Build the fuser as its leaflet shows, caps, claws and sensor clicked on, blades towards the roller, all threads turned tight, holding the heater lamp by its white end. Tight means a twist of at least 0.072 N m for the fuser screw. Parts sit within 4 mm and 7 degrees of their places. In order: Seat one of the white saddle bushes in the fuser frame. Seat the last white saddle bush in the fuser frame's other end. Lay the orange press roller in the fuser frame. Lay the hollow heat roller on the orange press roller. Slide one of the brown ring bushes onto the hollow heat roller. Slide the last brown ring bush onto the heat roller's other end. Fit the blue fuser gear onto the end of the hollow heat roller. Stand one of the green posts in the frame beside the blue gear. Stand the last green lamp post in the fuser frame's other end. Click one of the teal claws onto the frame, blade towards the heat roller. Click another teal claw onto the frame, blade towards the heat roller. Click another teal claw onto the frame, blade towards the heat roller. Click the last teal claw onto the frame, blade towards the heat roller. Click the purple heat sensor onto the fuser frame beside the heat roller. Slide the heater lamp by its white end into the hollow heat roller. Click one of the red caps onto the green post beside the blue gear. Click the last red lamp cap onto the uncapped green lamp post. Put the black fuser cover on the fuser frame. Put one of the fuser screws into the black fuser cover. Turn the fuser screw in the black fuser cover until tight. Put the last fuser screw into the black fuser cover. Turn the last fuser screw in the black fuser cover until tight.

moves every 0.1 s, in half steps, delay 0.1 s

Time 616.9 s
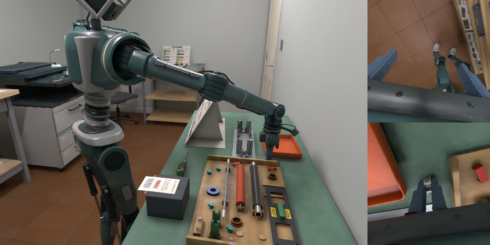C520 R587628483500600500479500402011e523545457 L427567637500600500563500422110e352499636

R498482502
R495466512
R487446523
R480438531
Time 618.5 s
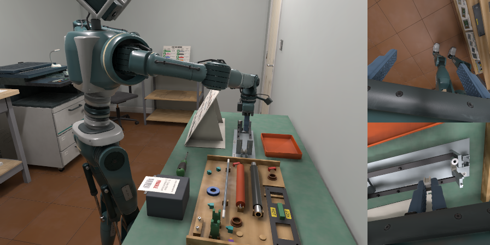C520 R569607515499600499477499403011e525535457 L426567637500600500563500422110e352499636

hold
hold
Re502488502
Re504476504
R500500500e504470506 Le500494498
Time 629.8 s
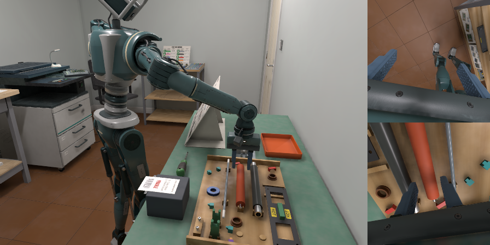C520 R550619451500600500402500522042e483532449 L435567681500600500563500422110e362498680

R500520500498500500500
R500526500
R500520500
hold
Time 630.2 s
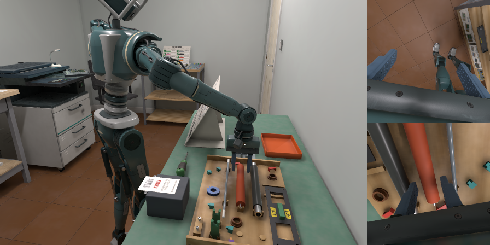C520 R550622452500600499402500521042e485532449 L435567681500600500563500422110e362498680

hold
R500500500500500500460
R500500500500500500460
R500500500500500500463
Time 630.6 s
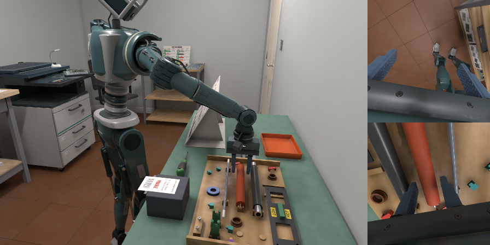C520 R550623452500600499402500521037e485532449 L435567681500600500563500422110e362498680

hold
hold
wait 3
R500488500
R500476502
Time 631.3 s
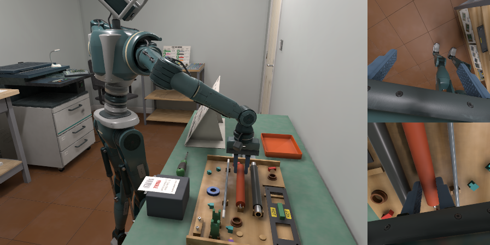C520 R550623452500600499402500521027e485532449 L435567681500600500563500422110e362498680

R502462504e484500495
R503456512
R510460533
R513470557
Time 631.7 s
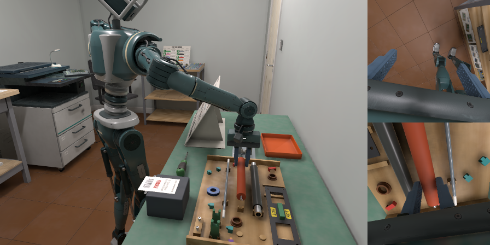C520 R551616454500600499402500522027e482531449 L435567681500600500563500422110e362498680

R523470587
R526466601e537494512
R523468595e539500516
R520472579
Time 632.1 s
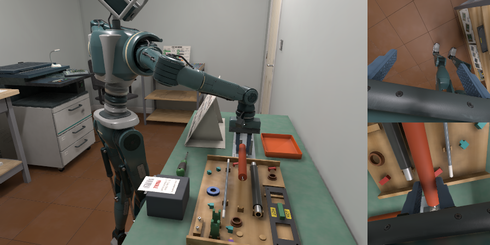C520 R556609472500600499402500522027e487530450 L435567681500600500563500422110e362498680

R518476573
R521478581
R526480599
R529482617
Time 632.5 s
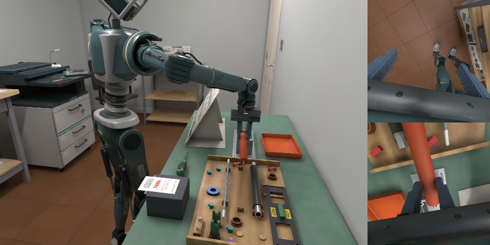C520 R560605488500600499402500522027e495529454 L435567681500600500563500422110e362498680

R531486626498500500500
R531492628
R533496628
R533498626
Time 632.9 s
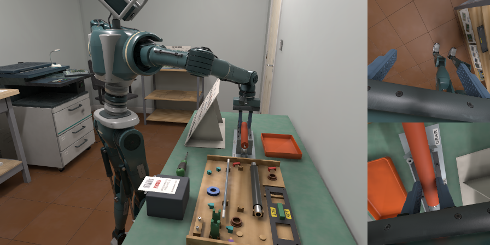C520 R567603515500600499402500522027e512526465 L435567681500600500563500422110e362498680

R531500622
R529504615e561492593
R521506591e547492579
R516508563e531494560
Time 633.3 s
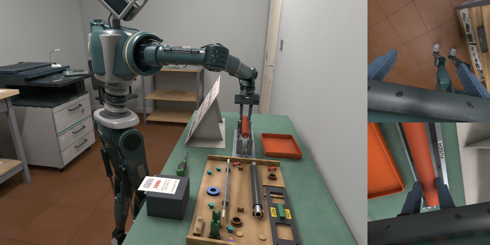C520 R573604540500600499402500522027e527524483 L435567681500600500563500422110e362498680

R510516533
R503524512
R500518502
R500506500
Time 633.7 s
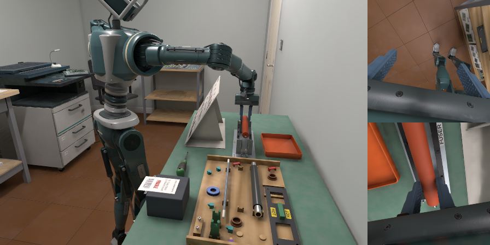C520 R575608547500600499402500522027e532524492 L436567681500600500563500422110e361498680

hold
hold
R500514498504502500500
R500532498510502499500
R500540496512502497500
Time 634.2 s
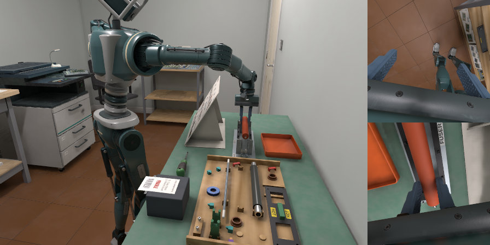C520 R575609547500600500402500522027e532525492 L435567681500600500563500422110e361498680

R500534496510502497500
R498524498
R500516500502500500500
R500514500
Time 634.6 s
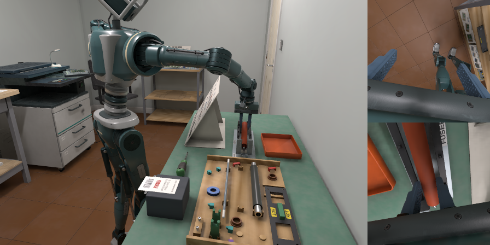C520 R575616546502600508403500523027e531528490 L435567681500600500563500422110e361498680

R500512500
R498506500
hold
hold
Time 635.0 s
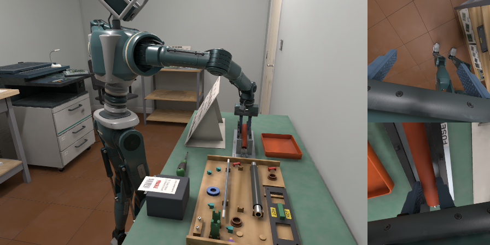C520 R575619546502600508403500523027e531529491 L436567681500600500563500422110e361498680

hold
R500500498500502500510
R500500498500502500504
R500500500500500500500
hold
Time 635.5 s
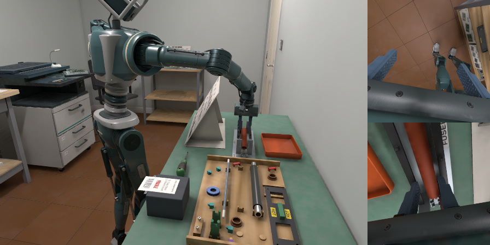C520 R575619546502600508403500523035e531529491 L435567681500600500563500422110e361498680

hold
hold
R498478500
R498456498500500500511
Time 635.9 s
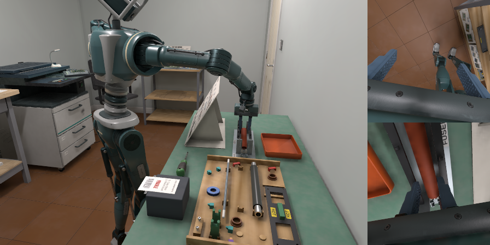C520 R575619546502600508403500523031e531529491 L435567681500600500563500422110e361498680

R497454488
R496464472
R495468450
R492468432498500500500
